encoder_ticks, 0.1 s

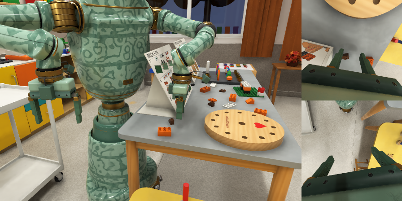R joints 111 91 -118 132 -129 92 -123, 334 -388 852, -1 0 -100, 68 74 0, 110. L joints 89 10 -100 85 -128 93 81, 480 2 797, -1 1 -100, 53 -85 -1, 48. Torso joints 264. Base. Camera 924 -548 1110, -70 63 -35, 67 74 -1
3308,3082,703,3545,577,3092,654,110,3058,2161,914,3013,587,3107,2971,48,264,0,0,2048

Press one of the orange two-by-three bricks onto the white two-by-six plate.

3308,3083,703,3545,577,3091,653,110,3039,2058,929,2909,575,3117,3044,48,264,0,0,2048
